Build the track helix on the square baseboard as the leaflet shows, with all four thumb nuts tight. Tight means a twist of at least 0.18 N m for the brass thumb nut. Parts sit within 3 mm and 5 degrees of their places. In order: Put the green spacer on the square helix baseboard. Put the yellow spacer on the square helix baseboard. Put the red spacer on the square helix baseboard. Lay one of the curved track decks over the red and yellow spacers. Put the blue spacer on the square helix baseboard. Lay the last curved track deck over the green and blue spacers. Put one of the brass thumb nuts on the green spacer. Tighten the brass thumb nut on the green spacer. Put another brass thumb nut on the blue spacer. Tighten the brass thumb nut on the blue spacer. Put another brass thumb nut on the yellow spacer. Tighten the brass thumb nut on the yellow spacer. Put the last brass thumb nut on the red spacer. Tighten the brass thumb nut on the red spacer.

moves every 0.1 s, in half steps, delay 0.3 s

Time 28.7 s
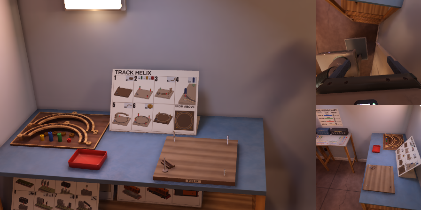C526 R677682677499600500498500600110e756629637

hold
R500494500
R500482500e500482500
R500468500e500464500
R500454500e500454500
R500446500e498456499
R500448500e498458499
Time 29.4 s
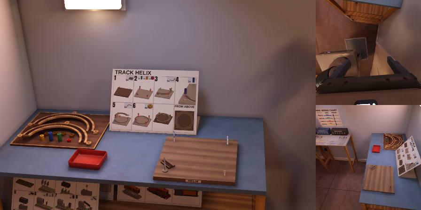C526 R677678677499600500498500600110e756625637

R500458500e500460500
R500462500e500460500
R500460500e500460500
R500462500e500460500
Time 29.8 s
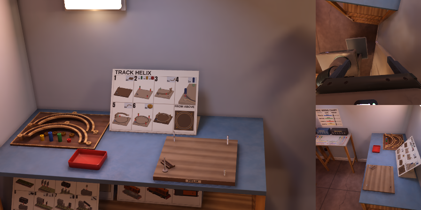C526 R677667677499600500498500600110e756616636

R500472500e502460501
Re502474501
R500498500
hold
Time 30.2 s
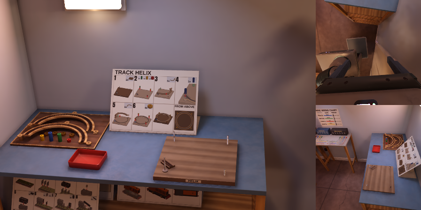C526 R677660677499600500498500600110e756607636

hold
hold
hold
B502500505
B506500514
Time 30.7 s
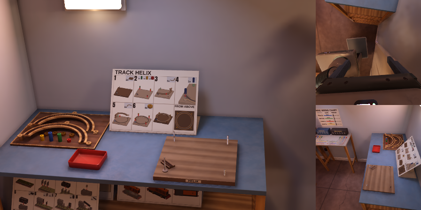C526 R677659677499600500498500600110e756606637

B510500526
B515500537
R498500499 B519501546
B522501554
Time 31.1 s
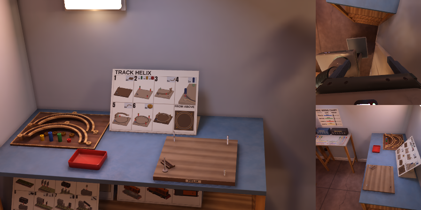C526 R673659675499600500495500600110e753606637

B525501561
B527502567
R498498499 B530502574
B532502578
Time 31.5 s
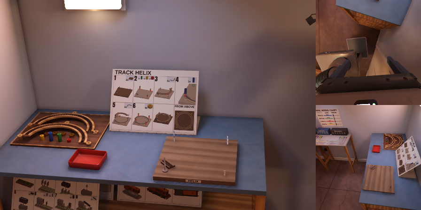C526 R655659664499600500480500598110e740606639

R498500499 B533503580
B533503583
B534503582
B533503579
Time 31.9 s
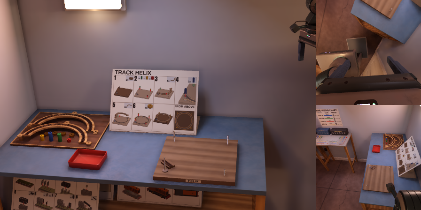C526 R632659642499600500458500591110e721606637

B532503577
B531502573
B529502567
B526502562
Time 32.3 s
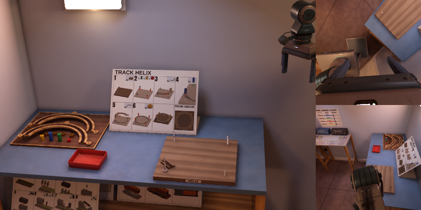C526 R614659615499600500437500578110e701606631

B523502556
B519501546
B515501536
B511501527
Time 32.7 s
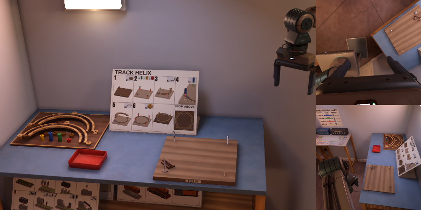C526 R605659590499600500424500565110e687606622

B508501519
R500500503
B503501501
B505501496
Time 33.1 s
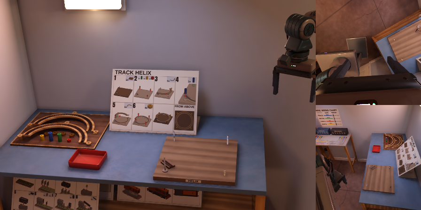C526 R602659578499600500418500558110e681606618

B510501493
B516501489
B521500485
B525500481
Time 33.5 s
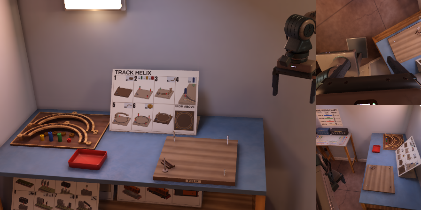C526 R601659577499600500418500558110e680606616

B530500478
B534500475
R498500499 B539499471
B543499468
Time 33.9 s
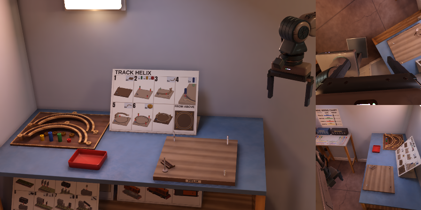C526 R595659572499600500421500561110e675606608

B547498466
B550498465
B554498463
B557497463
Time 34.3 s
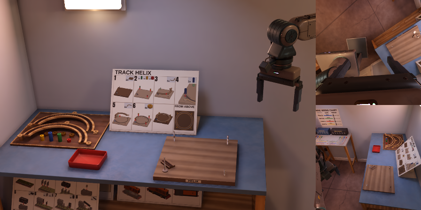C526 R583659565499600500426500567110e666606594

B560497460
B563497460
B566497460
B568496458
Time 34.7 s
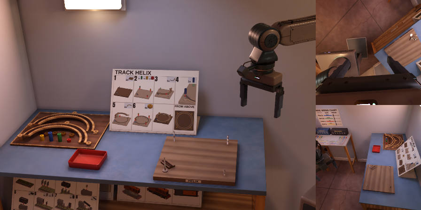C526 R566659557499600500433500574110e652606577

B570496457
B572496458
B574496459
B575496458
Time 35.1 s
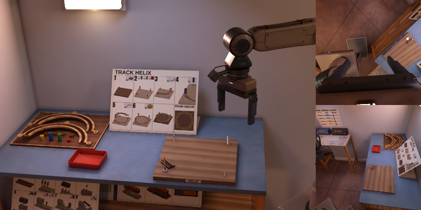C526 R546659549499600500443500582110e634606559

B576496457
B576496456
B576496456
B576496457
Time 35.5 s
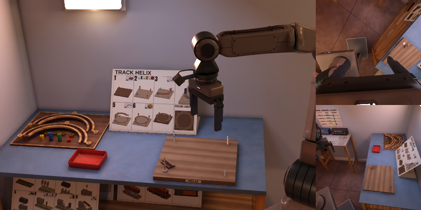C526 R522659544499600500454500589110e610606542

B576496457
B576496457
B575496458
B573497459
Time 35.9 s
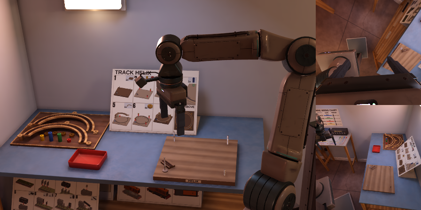C526 R497659541499600500467500594110e584606527

B571497459
B570497459
B568497460
B565497463
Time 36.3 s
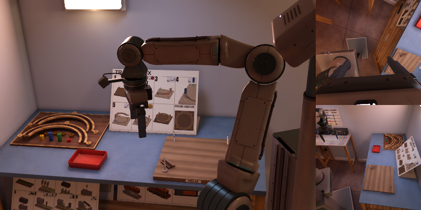C526 R472659542499600500479500598110e557606517

B562497465
B560498467
B557498469
B553498470
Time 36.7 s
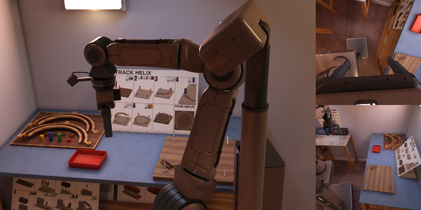C526 R451659546499600500492500600110e532606511

B549498472
B546499476
B542499479
B538499480
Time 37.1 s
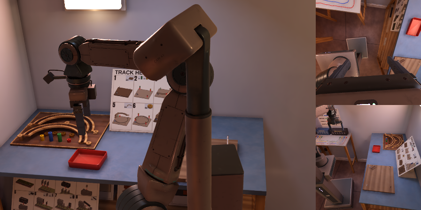C526 R434659551500600500501500600110e511606508

B534499482
B529499486
B524500489
B520500491
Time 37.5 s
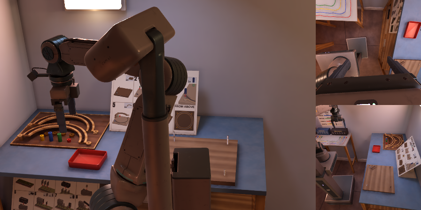C526 R422659556500600500508500600110e496606507

B516500492
B511500494
B506500497
B503500494
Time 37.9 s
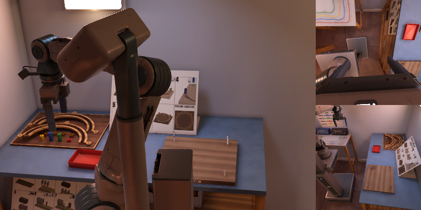C526 R415659558500600500511500599110e487606508

B506500482
B512499464
B519499448
R499500502 B523499440
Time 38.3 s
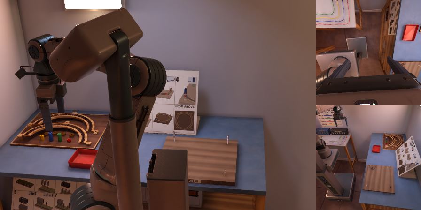C526 R414659559499600500513500599110e485606507

B525499438
B523499441
B519499451
B513499466
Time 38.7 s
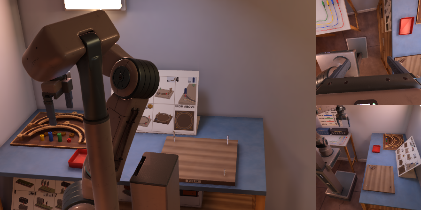C526 R418659569500600501530500595110e479606505

R501500498 B507500484
R498500499
B500500499
B500500496
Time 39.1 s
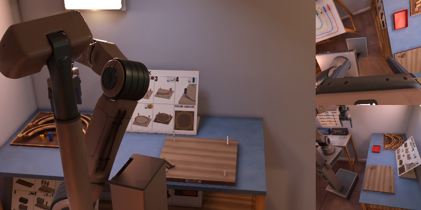C526 R421659575500600500540500591110e475606504

B501500492
B502500490
B503500489
B504500490
